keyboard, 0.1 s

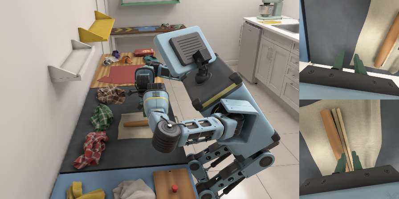R -58 740 1231, -1 100 0, -8 0 100, 19. L 5 706 1044, 0 100 1, -4 -1 100, 30. Base. Camera 1600, -2 46 89, 100 4 0

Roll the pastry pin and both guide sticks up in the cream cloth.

B 0 -4 0.0
